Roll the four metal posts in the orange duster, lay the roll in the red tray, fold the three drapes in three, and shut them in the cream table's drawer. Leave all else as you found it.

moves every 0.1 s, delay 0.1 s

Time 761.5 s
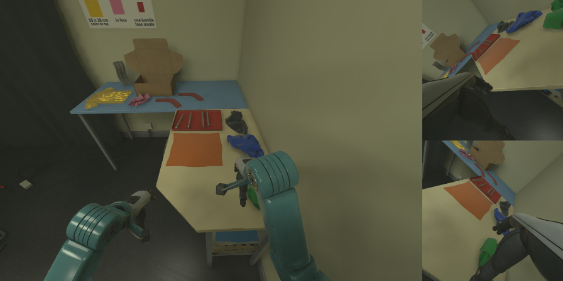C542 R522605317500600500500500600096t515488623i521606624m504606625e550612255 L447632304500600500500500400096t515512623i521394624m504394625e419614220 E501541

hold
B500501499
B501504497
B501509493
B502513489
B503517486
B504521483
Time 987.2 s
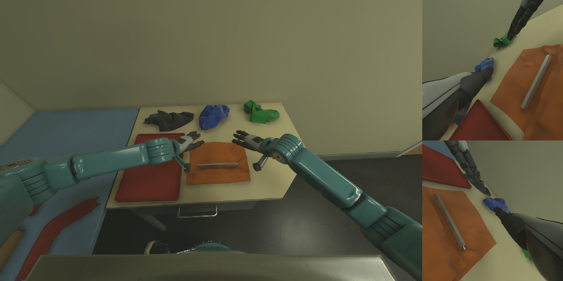C552 R538638341497600509458490590028t556604574i526641600m504653602e599597261 L475638339502600509467509406043t575422592i524369610m504359612e401578280 E500552

Lt442589532m500533513
Lt448559515i498516508m500523506
Lt463531500
Lt486512497
Ri500500499 Lt493506498
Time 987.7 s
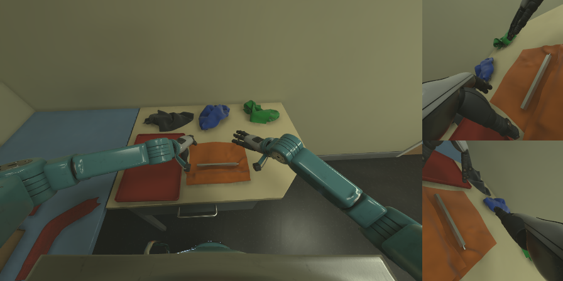C552 R538638341497600509458490590028t556604574i526641600m504653602e599597261 L475638339503600509467509406096t518509624i521394624m504393625e401578280 E500552

Rt510492504i499495505m500498502 Lm500501500
Rt522467520i497485514m500488511
Rt514437538i496479516m500472519
Rt482414546i496473517m500468518
Rt443412532i498480511m500469513
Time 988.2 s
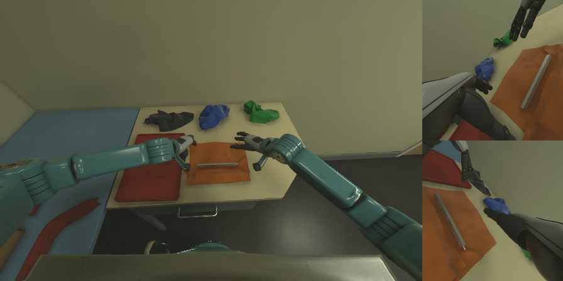C552 R538638341497600509458490590058t573550609i522617619m504629620e599597261 L475638339503600509467509406096t516512623i521394624m504394625e401578280 E500552

Rt448441515m500481506
Rt463467500m500487502
Rt486487497
Rt493494498
Rm500499500
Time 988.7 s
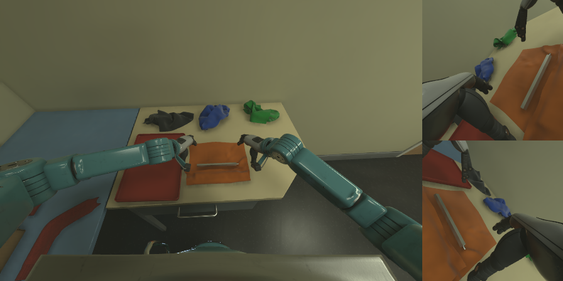C552 R538638341497600509458490590096t518489624i522606624m504607625e599597261 L475638339503600509467509406096t516512623i521394624m504394625e401578280 E500552

hold
R500499501
Re503502504 L500499500e498502502
Re504505505 Le497505503
Re504509505 Le496508504
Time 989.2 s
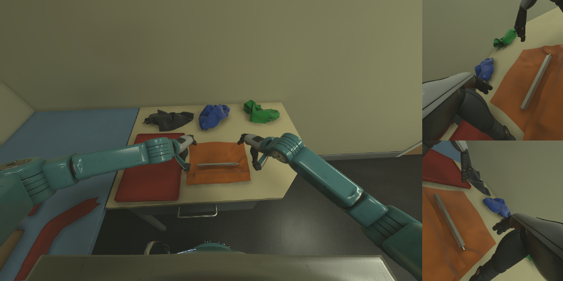C552 R538636340497600509458491590096t516488623i522606624m504607625e600596262 L475636338503600509467509406096t516512623i521394624m504394625e400578281 E500552

R500499500e504512505 Le496509504
Re504514506 L499499500e495511505
Re504515508 Le495512506
R500499500e503516509 Le496513507
Re503517509 Le496514508
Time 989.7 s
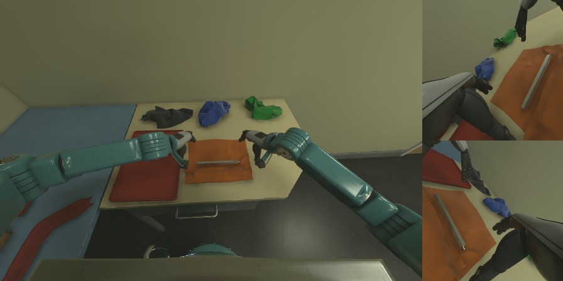C552 R538626337497600509458490590096t516488623i522606624m504607625e602594262 L475626335503600509467509406096t516512623i521394624m504394625e398574280 E500552

Re503517510 Le497514508
Re502516510 Le497513508
Re502514510 Le498512507
R500500500e501513509 L500501500e498511507
R500501500e501511508 Le499510506
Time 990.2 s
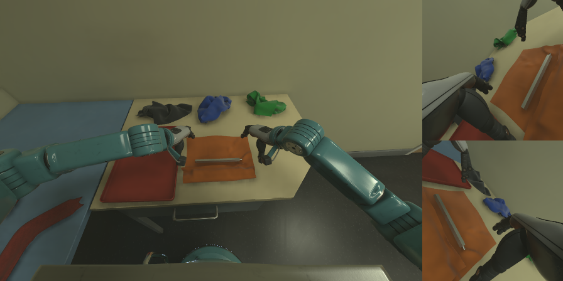C552 R538615334497600509458490590096t516488623i522606624m504607625e603591263 L475616331503600509467509406096t516512623i521394624m504394625e396571280 E500552

Re500509506 Le499508505
R500501500 L501501500
hold
hold
hold
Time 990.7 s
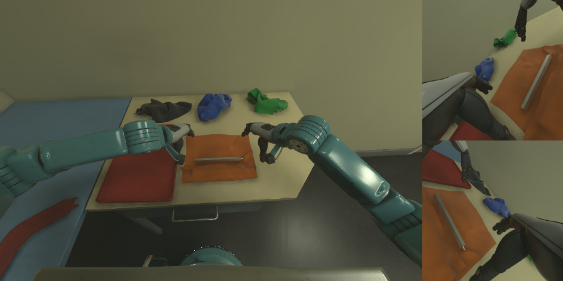C552 R538613332497600509458490590096t516488623i522606624m504607625e603591263 L475613330503600509467509406096t516512623i521394624m504394625e396570281 E500552

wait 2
Rt499500500i500498501m500499500 Lt500499500i500503501m500501500
R500501502499498500500t499506501i500490501m500493500 L500500501500502500500t499494501i500509501m500507500
R500501503499497500500t499511501i500484501m500487500 L500501503500504500500t499489501i500514501m500512500
R499501506500494500500t500511501m500487500 L500502506500506500500t500485501i500513500m500512500
R499503508500491500500t500512500i500489499m500487500 L501502508499509501500t500486500i500511500m500512500
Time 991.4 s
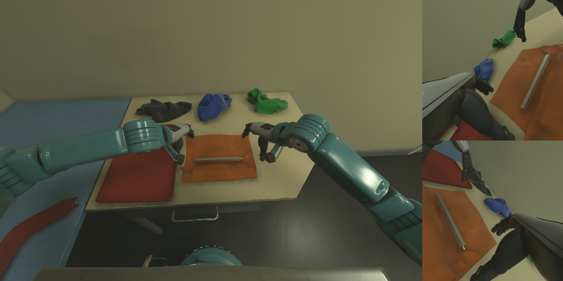C552 R537613333496600508455491589085t515496624i521593626m504597625e604590264 L475613331503600509463509407085t515505624i521406626m504402625e395569280 E500552

R499504510499489499500t500512500i500489500m500487500 L502503510499512501500t500488500i500512500m500512500
R499504511499487499500t500512500i500487500m500488500 L502504511499514500500t500487500i500512500m500512500
R498504512499486500500t500512500i500487500m500488500 L502504512499514500500t500486500i500511500m500512500
R499503512499486500500t500511500i500488500m500488500 L502503512499514500500t500488500i500512500m500512500
R499503512499486500500t500510500i500495500m500489500 L503503512499515500500t500490500i500505500m500512500
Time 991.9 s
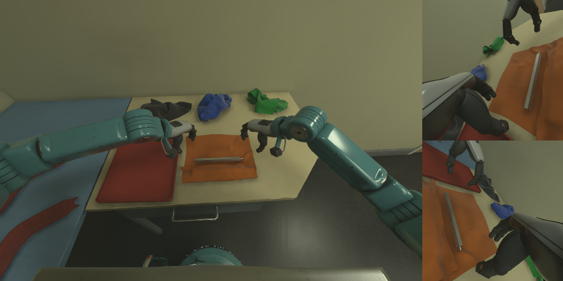C552 R537615339496600506436493576049t515513624i521575625m504579625e604587269 L476615337503600506443507418047t515484624i521423625m504420625e395566282 E500552

R498504512499486499500t500510500i500496500m500495500 L502504512499515501500t500498500i500505500m500505500
R498504512499486499500t500503500m500496500 L502504512499514501500t500498500i500503500m500505500
R498504512499486500500t500503500 L502503512499514501500t500501500i500501500m499500500
R499504512499486500500t500502500i500499500m500499500 L502503512499514501500t500493499i500505499m500503499
R498504512499486499500t501511498i499493499m500497499 L502504512500515501500t500499500i500501500m500501500
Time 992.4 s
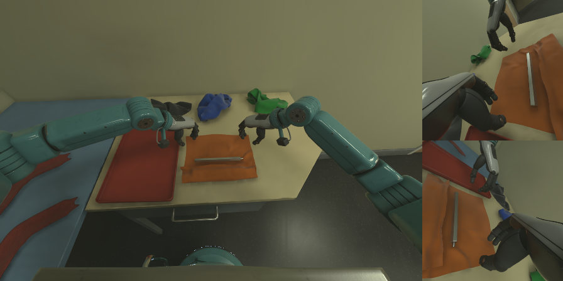C552 R536617345496600503418495557033t515522624i521570625m504570625e600583276 L478617343503600503423504436034t515479624i521430626m504429625e399562286 E500552

R498504512500486499500t500502500i500499500m500499500 L501504513500515500500t500495499i500504499m500502500
R498503512500486499500t501509498i500495499m500497499 L502503513499514501500t501487497i500508498m500505499
R499504512499486499500t500496501i500503501m500501501 L502503512499514501500t500500501i500499500m500500501
R499504512499486499500 L502503512500515501500t500503501m500499500
R498504512500486498500t499495501 L502504512500515501500
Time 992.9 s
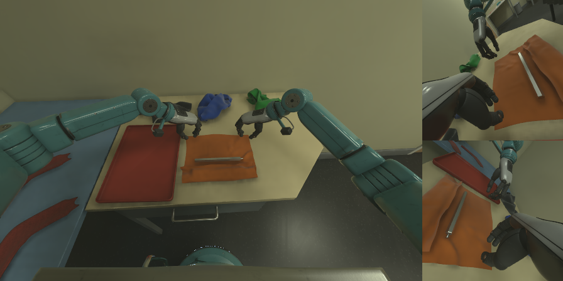C552 R535619351497600500406497534024t516528624i521567625m504568625e592580285 L478619350502600501409502459022t516470623i521435624m504432625e406563291 E500552

R498504512500486498500 L503504512500515501500m500499500
R499504512500487499500i500501500 L502504512500514501500
R499504511500487499500 L502504511500514502500
R498505509500489499500 L502505510500512502500
R499505507500491499500 L502505508500509501500
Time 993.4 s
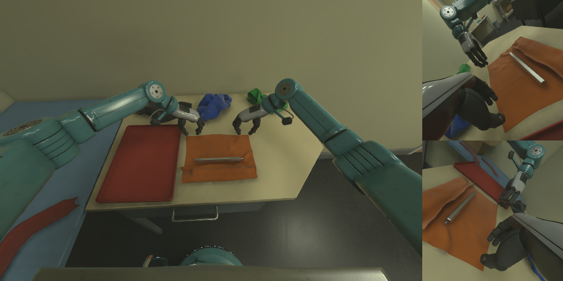C552 R534621357499600500400499510030t515524624i521569626m504569625e581574293 L480621356500600500401500484030t515476624i521431625m504431625e419563296 E500552

R499506505500494499500 L501507505500506500500
R499507503 L500508502
R500509501 L500509501501501501500
R500509500 L500508500
R501508500500500500500 L500508500500500500500
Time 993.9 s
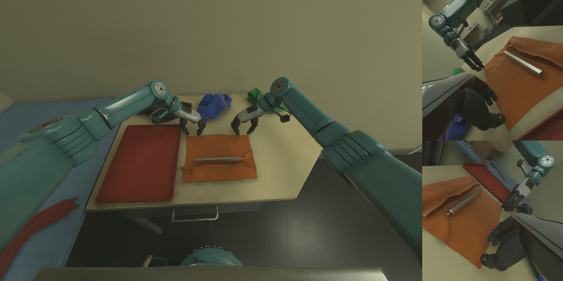C552 R534625359500600499400500503030t515524624i521569626m504569625e577573295 L480625358500600500400500492030t515476624i521431625m504431625e424565297 E500552

R500507500 L500507500
R500505500 L500505500
R500503500
L500501500
hold
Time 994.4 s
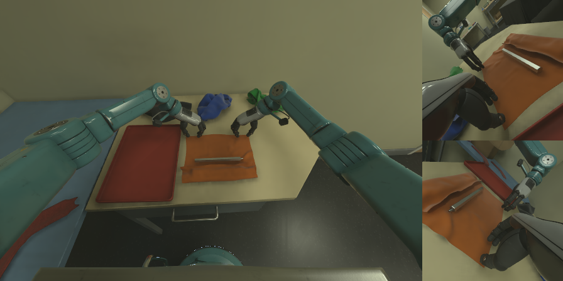C552 R534628359500600499400500502030t515524624i521569626m504569625e576573295 L480627358500600500400500492030t515476624i521431625m504431625e425566297 E500552

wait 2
L500500500
R499501500 L500501500
R499502499 L500503500
R499503499 L500504500
R499503500
L500502500
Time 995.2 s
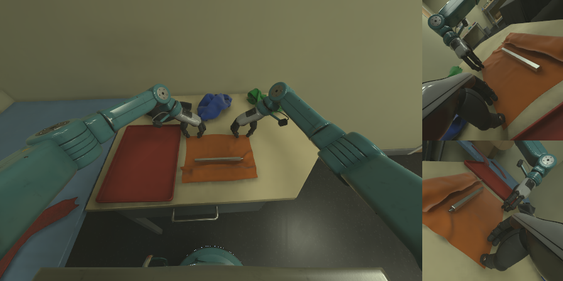C552 R533629359500600499400500502030t515524624i521569626m504569625e576573295 L480629358500600500400500492030t515476624i521431625m504431625e425566297 E500552

hold
hold
hold
R500501500
R500502500 L500501500
R500503500 L500503500
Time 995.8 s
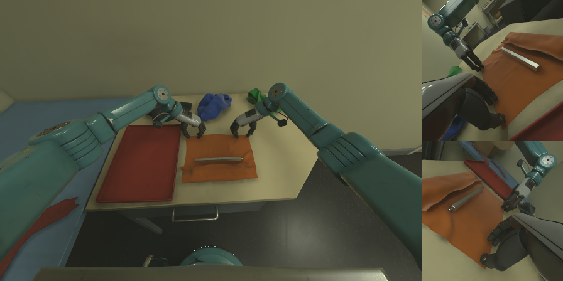C552 R533629359500600499400500502030t515524624i521569626m504569625e575574295 L480629358500600500400500492030t515476624i521431625m504431625e425567297 E500552

R500503500 L500503500
R501504500 L500503500
hold
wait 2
R500503500t500505500i500495500m500495500 L500504500t500495500i500504500m500505500
R499503500 L501503500
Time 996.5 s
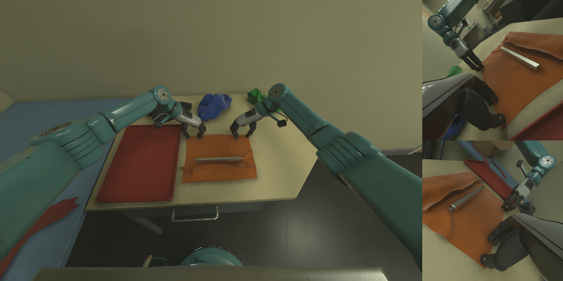C552 R533629360500600500400500502029t515525624i521569626m504568625e575574295 L480630358500600500400500492029t515476624i521432625m504431625e426567297 E500552

R498504500t500505500i500494500m500495500 L502503500i500504500
R498504500t500505500i500494500m500495500 L502503500t500495500i500504500m500505500
Ri500494500m500495500 L502503500t500495500i500504500m500505500
R499503500t500504500i500494500m500495500 L502503500i500504500m500505500
R499504500t500504500i500493500m500494500 L502503500t500495500i500505500m500505500
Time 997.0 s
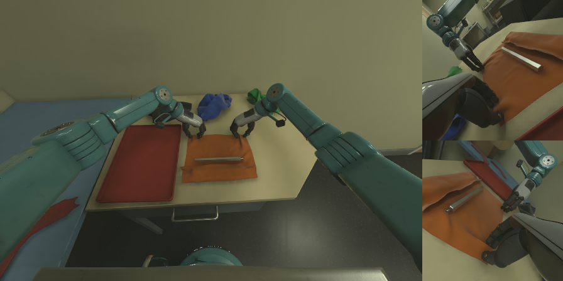C552 R532629360500600500400500502014t515532624i521561626m504560626e574574295 L481629358500600500400500492016t515469625i521437625m504439625e427567297 E500552

R498504500t500504500i500493499m500495500 L502503500t500495500i500505500m500505500
Rt500504500i500492499m500494500 L502504500t500495500i500505500m500505500
R499504499t500505500i500492499m500494500 L502504500t500494500i500506500m500505500
R499503499t500505500m500494500 L502503500t500494500i500506500m500505500
R499504500t500505500i500493499m500494500 L502504500t500494500i500506500m500506500
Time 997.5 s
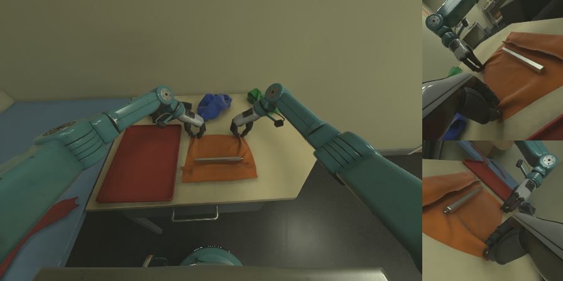C552 R530629359500600500400500502000t515538625i521552626m504552626e574574295 L483629358500600500400500492001t515462625i521445626m504446626e428567297 E500552

R499504500t500505500i500494499m500494500 L501504500t500494499i500507499m500506499
Rt500506499m500495499 Lt500493500i500507499m500506500
Rt501508498i499494498 L499503500t500493499i500506498
Rt502519493i498488495m500493496 L499504500t501493497m501503498
Rt503528488i497482492m501490494 Lt502481493i499512495m501507496
